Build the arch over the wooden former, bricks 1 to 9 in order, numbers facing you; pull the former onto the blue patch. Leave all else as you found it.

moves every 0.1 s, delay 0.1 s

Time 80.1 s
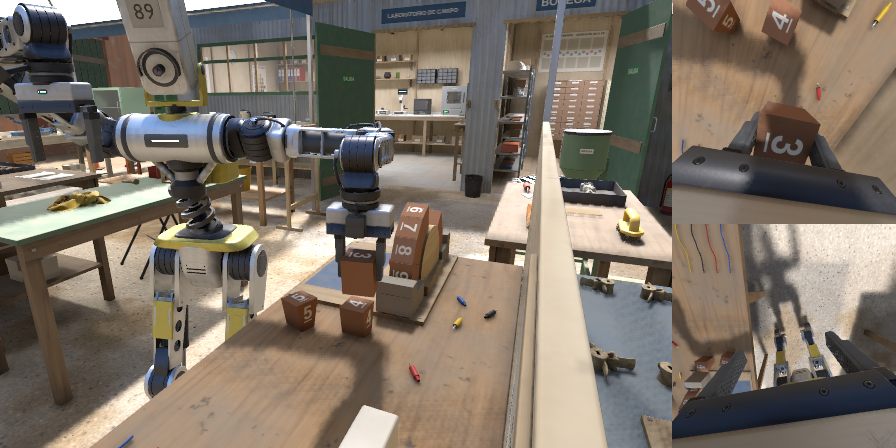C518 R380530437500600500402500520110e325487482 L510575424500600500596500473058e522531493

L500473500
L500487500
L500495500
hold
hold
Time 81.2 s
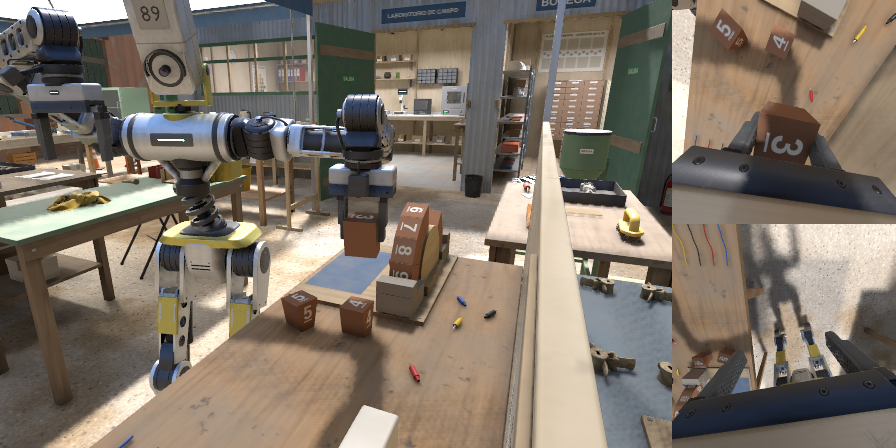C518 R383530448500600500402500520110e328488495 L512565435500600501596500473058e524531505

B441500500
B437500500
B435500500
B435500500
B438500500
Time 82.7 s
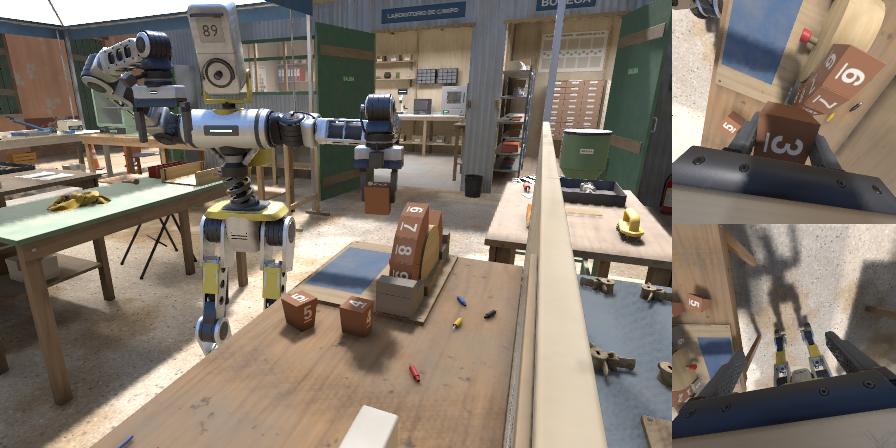C518 R396530511500600500402500520110e340487556 L525565498500600501596500473058e536531566

hold
hold
L501497502
L504495505498500500500
L511491513495501501500
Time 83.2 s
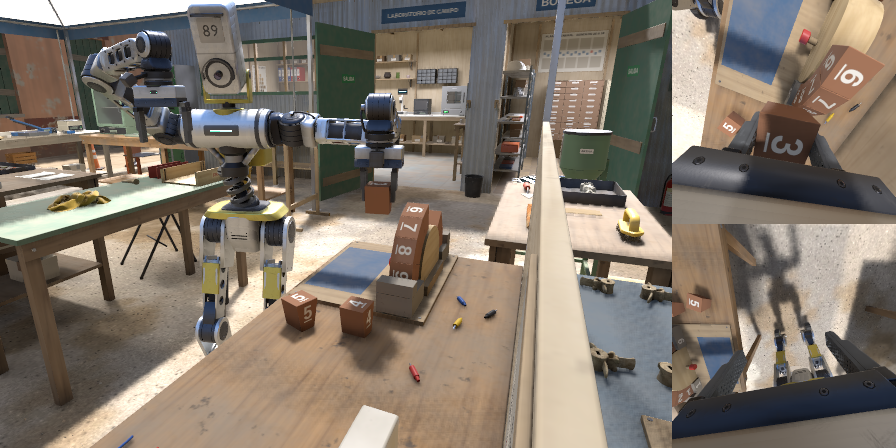C518 R396530511500600500402500520110e340487556 L526564499500600499596499473058e537530567

L520488523492502503500
L529486533489503504500
L535487540487504504500
L537490543486504505500e498478571
L538494544486504505500
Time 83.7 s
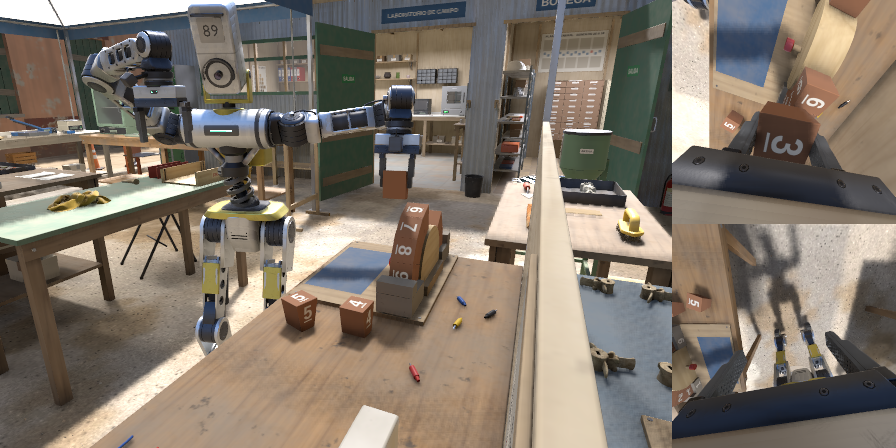C518 R396529511500600500402500520110e340487556 L541559516493597479595500467058e540517599

L538501544486504505500
L538507543486504505500
L535516540486503506500e488519541
L531525536486503506500e489526533
L524533528487504505500e492528522
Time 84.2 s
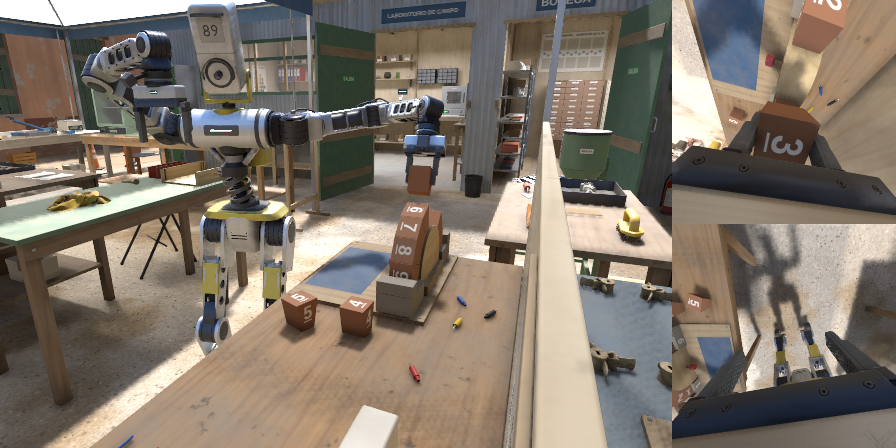C518 R396530511500600500402500520110e340488556 L561566538481587454592500461058e534523625

Re500500500 L517536520489504504500e494529513
L510532512491503503500
L506525506494502503500
L503516503496501502500
L501509501
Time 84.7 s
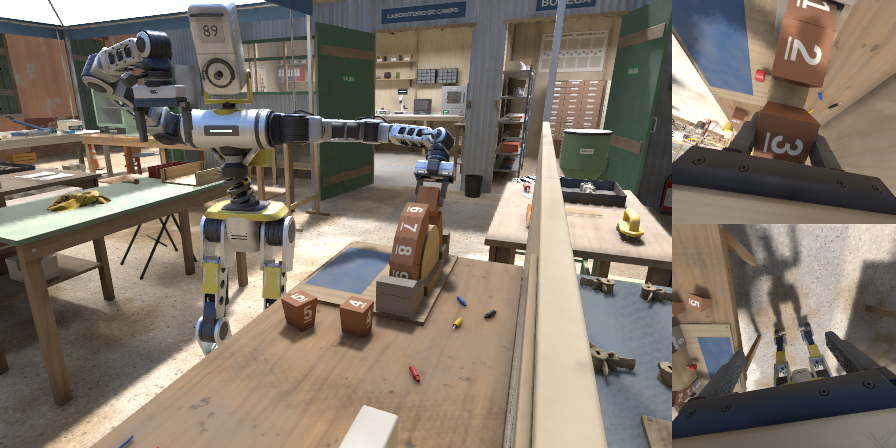C518 R396529511500600500402500520110e340488556 L566582545473577443590500457058e532535629

L500503501499500500500
hold
hold
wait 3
L499498499
hold
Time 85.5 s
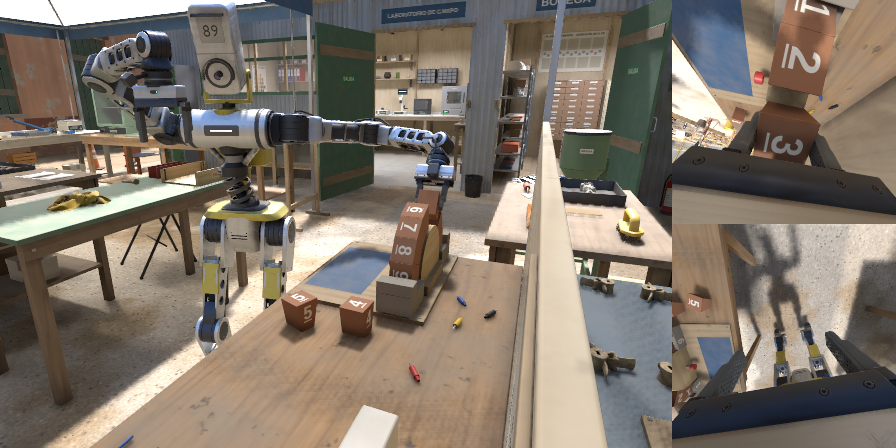C518 R396530511500600500402500520110e340488556 L566583545473577442590500457058e532536629

hold
hold
L500503500
L500507500
L500512500
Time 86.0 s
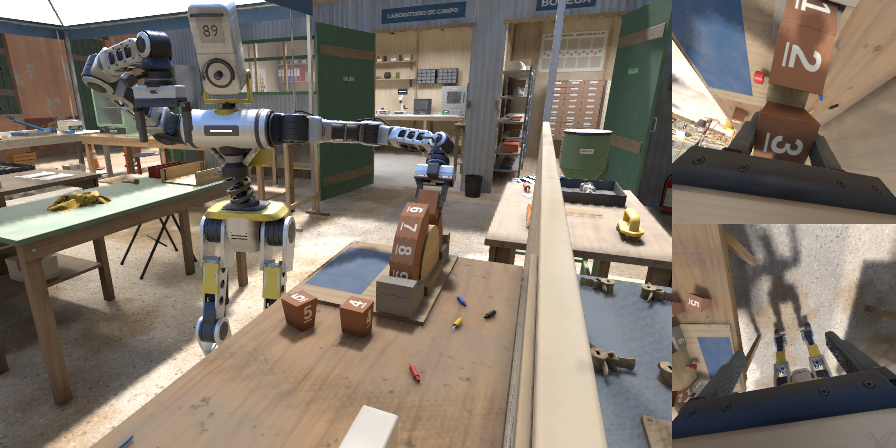C518 R396530511500600500402500520110e340488556 L566584545473577442590500457058e532536629

L500515501
L500513501
L500509501
L500505500
L500503500500500500524
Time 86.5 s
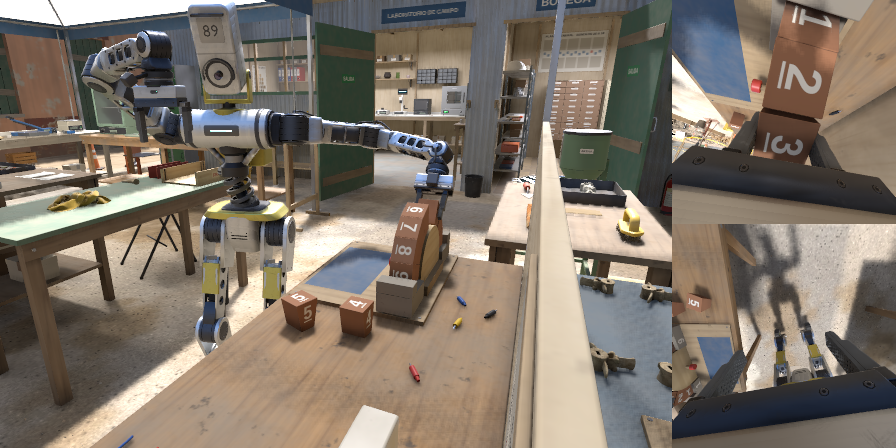C518 R396530511500600500402500520110e340488556 L566590545473577442590500457058e532539628

hold
hold
hold
L500499501
L501494502
L502486504
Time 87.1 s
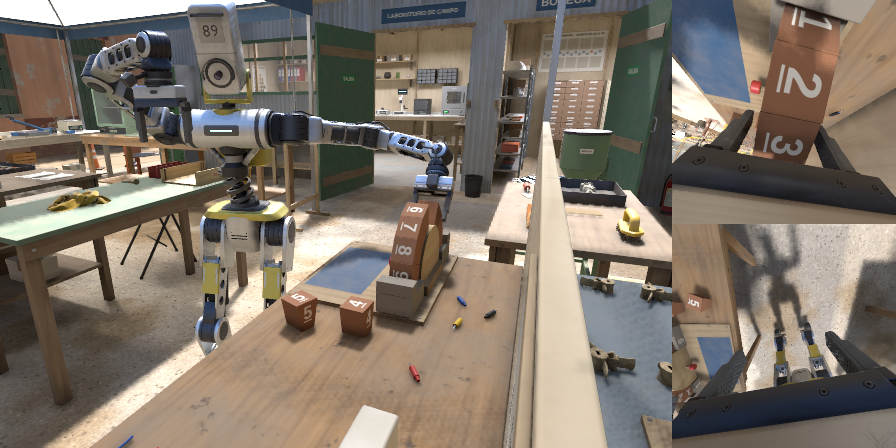C518 R396530511500600500402500520110e340488556 L566590545473577442590500457082e532538629

L504471508e498492505
L504457510501500500500e498485506
L498451502503501499500e501480501
L489453490504501498500
L479465472505501498500
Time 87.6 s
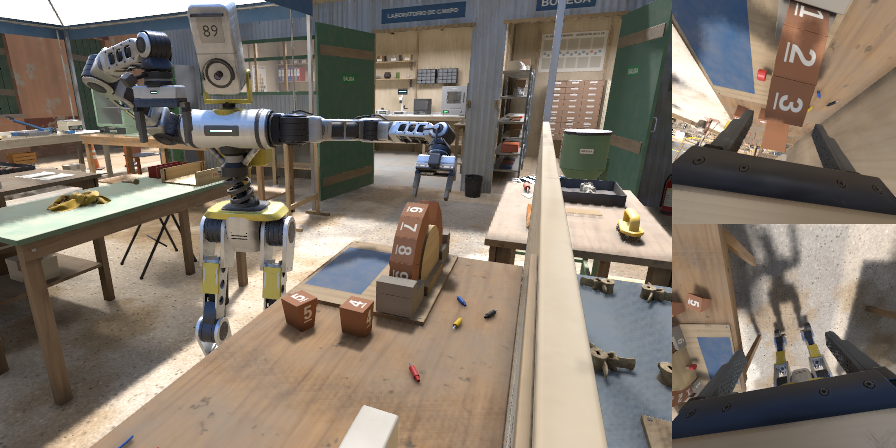C518 R396529512500600500402500520110e340487556 L567570547473579444590500456082e532530630

L472480459505501498500
L468495450505500498500
L466504448505500497500
L465510448505501497500e513495462
L466514448505501498500e512499457
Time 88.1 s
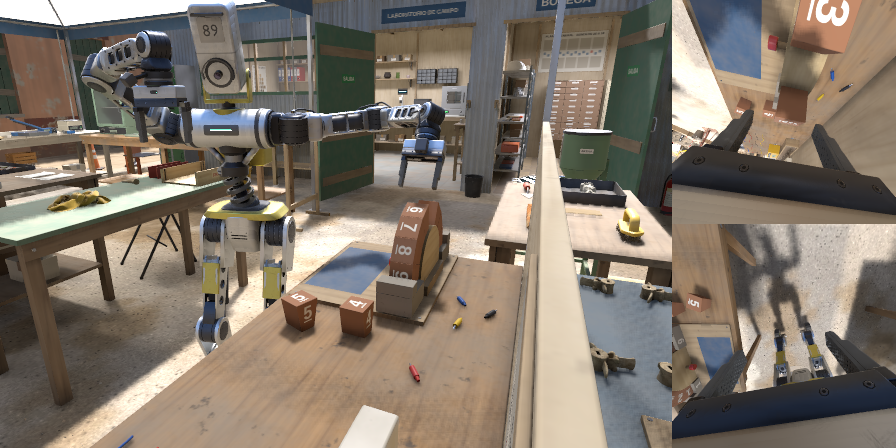C518 R396530511500600500402500520110e340487556 L550564523477585453590500455082e538522614

L467517448505500498500e510501452
L467519449505500497500e507504448
L467521450505501497500
L468523450505501497500
L469526451505500497500
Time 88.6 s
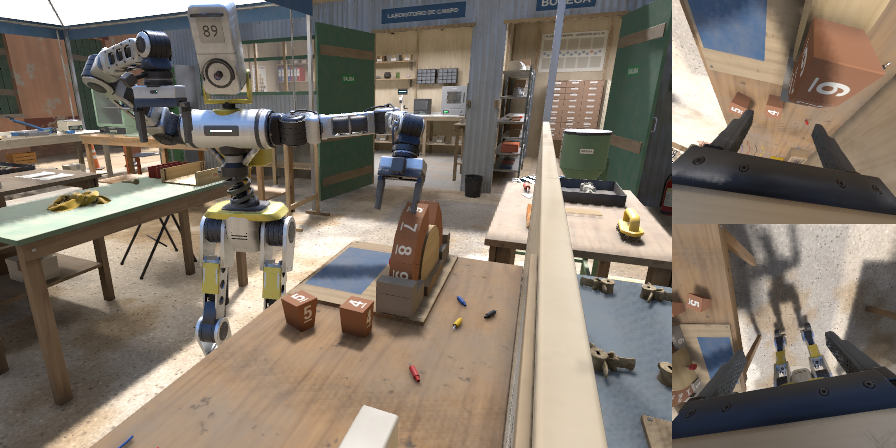C518 R396529511500600500402500520110e340488556 L532575495480591462589500454082e541526585

L470528452505500497500
L471530454505501497500
L472533455505501497500
L475535460504500497500e474517450
L478536466504500497500e472514457
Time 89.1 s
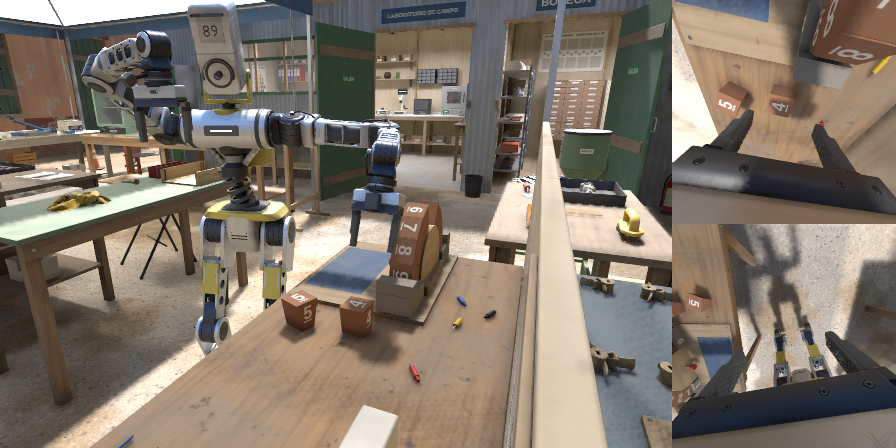C518 R396530511500600500402500520110e340488556 L516592470484595472588501453082e531536555

L485531475503501498500e476512469
L491526484502501498500
L496517491501500499500
L498510495
L500504498
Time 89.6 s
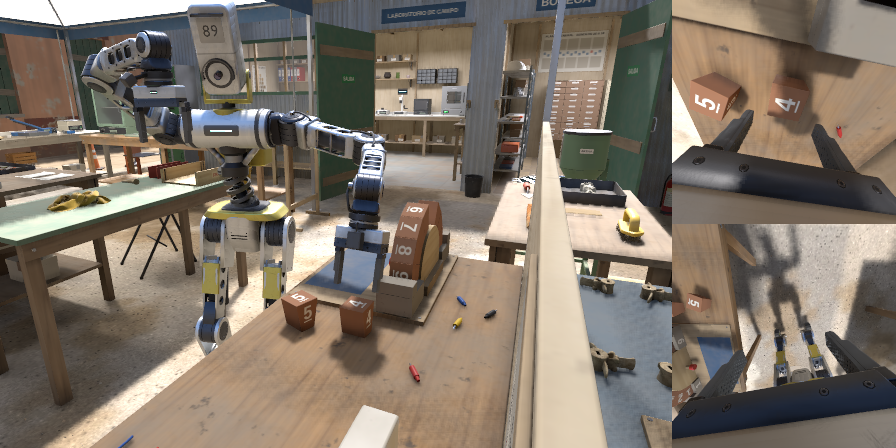C518 R396530511500600500402500520110e340488556 L509605460487596477588501453082e521541543

hold
hold
hold
L501505501501500499500
L501510501
L501518501
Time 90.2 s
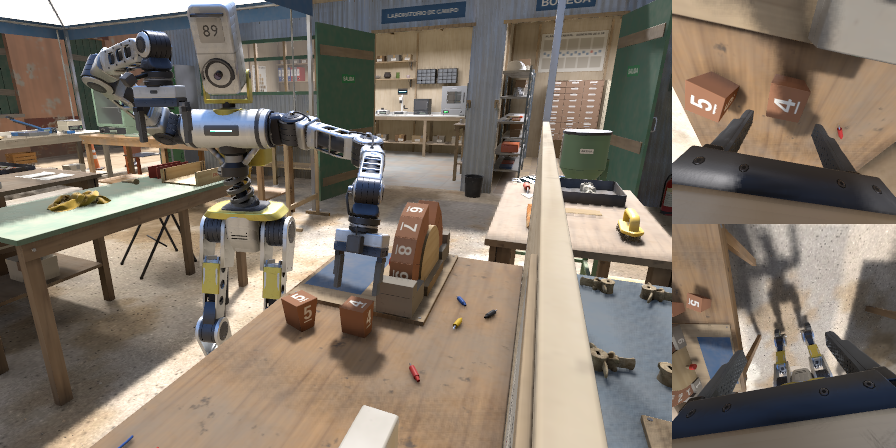C518 R396530511500600500402500520110e340488556 L510607460488597478588500453082e521542543

L501524500
L501528500
L500528500
L500524501
L500518500
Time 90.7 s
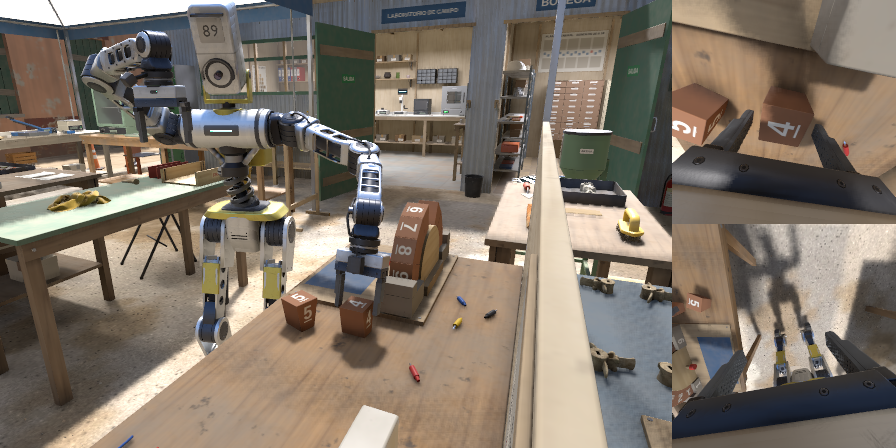C518 R396530511500600500402500520110e340488556 L510621460488597478588500453082e518547541

L500512500
L500506500500500499460
L500502500500499499460
L500500500500500500460
L500500500500500500490
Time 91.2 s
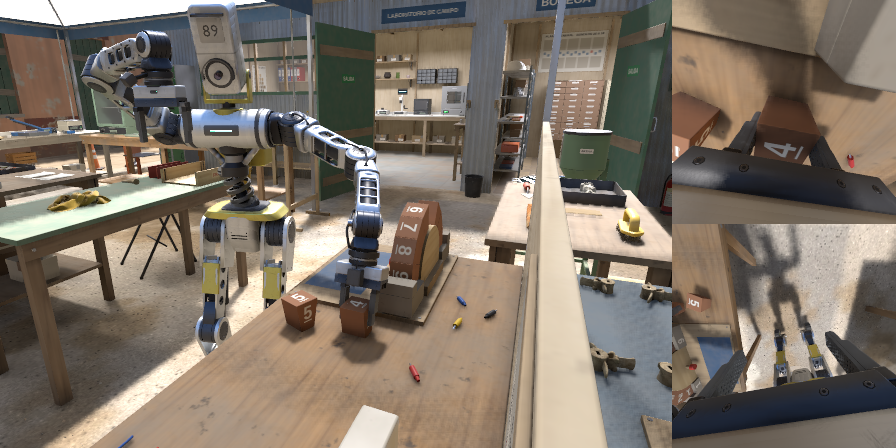C518 R396530511500600500402500520110e340488556 L510625460489597478588499453057e516549541

L500499500500500500490
L500494500500500500490
L500486500500498500500
L501472500500493500500
L503461502501487500500
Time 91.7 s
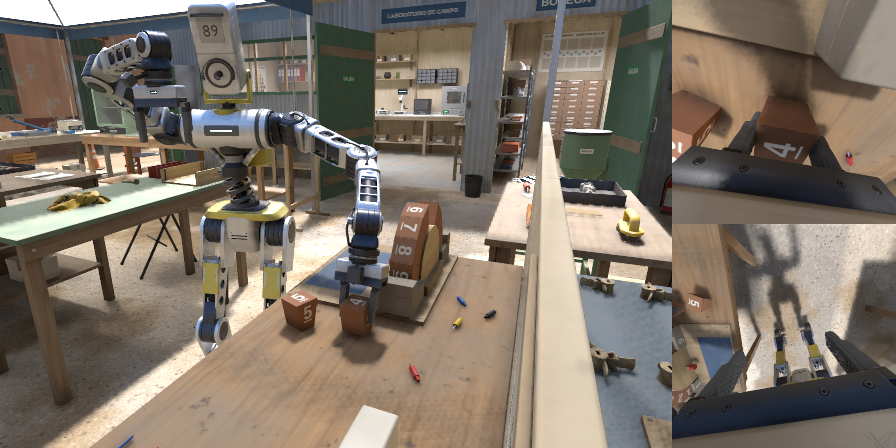C518 R396530511500600500402500520110e340488556 L510622460489597478589500455058e519546542

L505455505502480499500
L507454509503474499500
L510456513503470499500
L513458516503469500500
L514459519503470500500
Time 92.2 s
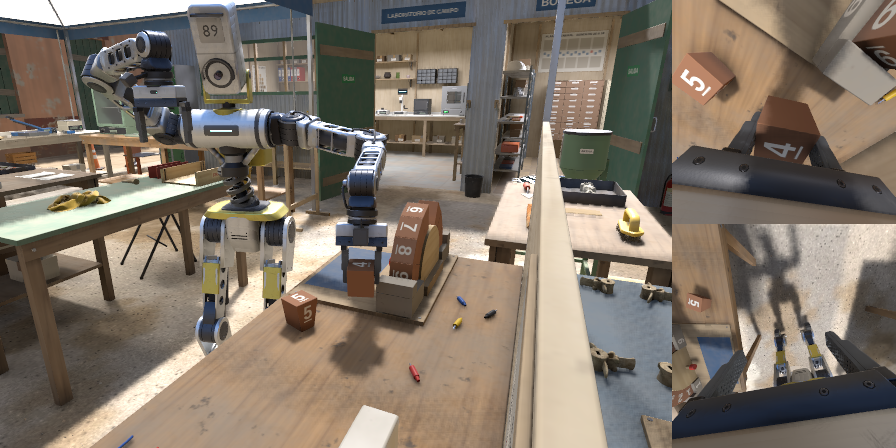C518 R396530511500600500402500520110e340488556 L514598465501598479600499498058e526536548

L515460522503470501500
L516462524503469501500
L518464525503469501500
L518466527503469502500
L519467529503469502500
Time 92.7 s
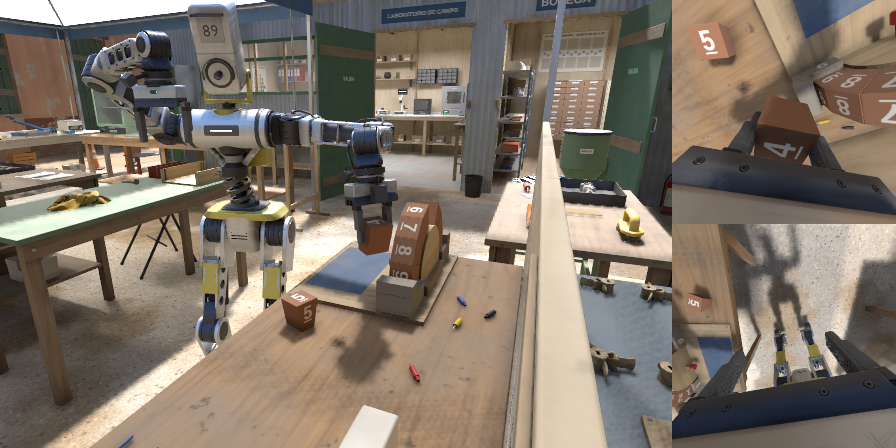C518 R396530511500600500402500520110e340488556 L523578477509599487585499552058e532531556

L519469530503470503500
L520470530502470503500
L521472531502470503500
L521474533502469503500
L521476534501469503500
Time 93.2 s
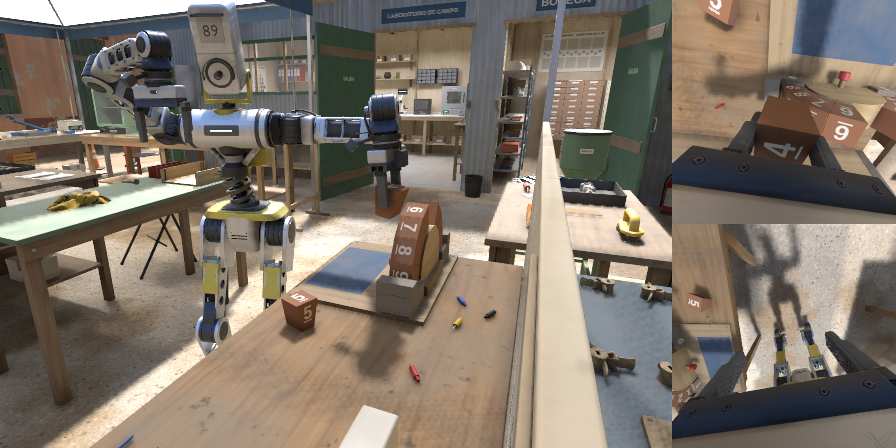C518 R396530511500600500402500520110e340488556 L534562494508600497543500590058e536528566

L522478534501470503500
L523482535501470503500
L524486536500470503500
L524491536499470503500
L524496536499470504500
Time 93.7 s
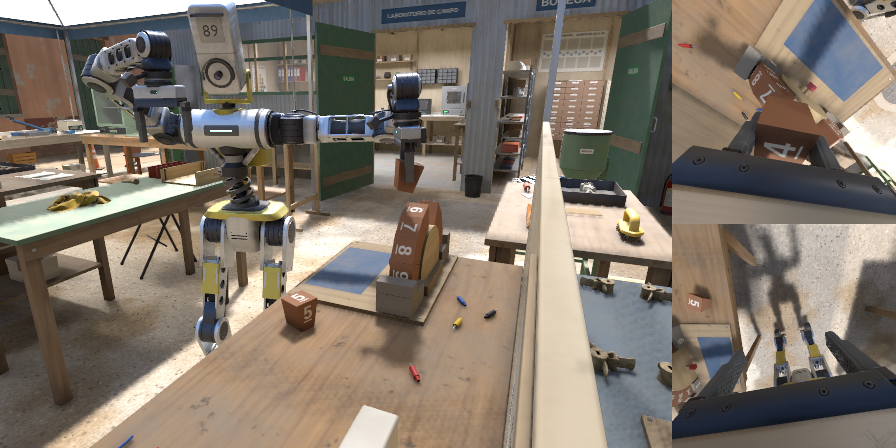C518 R396530511500600500402500520110e340488556 L546553513503600501487500599058e540527580

L523505535499470504500
L522514533499470503500
L519523528499470502500e499489539
L515530522498470502500e498487534
L511533515498472502500
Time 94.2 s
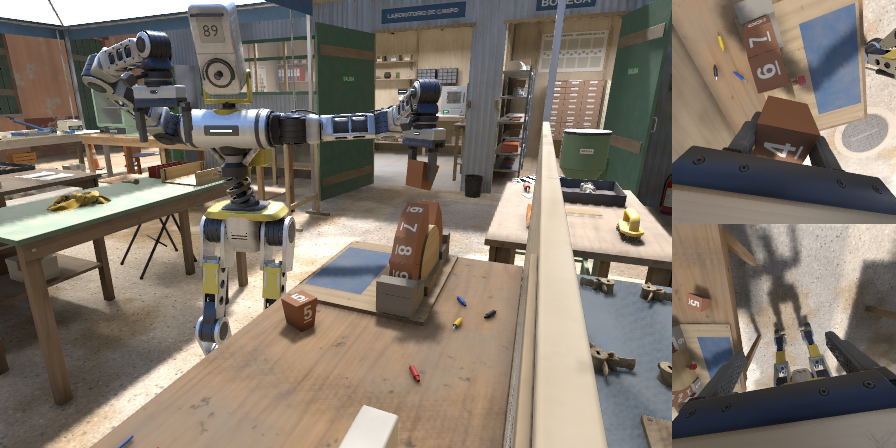C518 R396530511500600500402500520110e340488556 L558560530498600498435500576058e541524600

L507533509497475502500
L504528505498480501500
L502521503499485501500
L501513501499490500500
L500506501499494500500
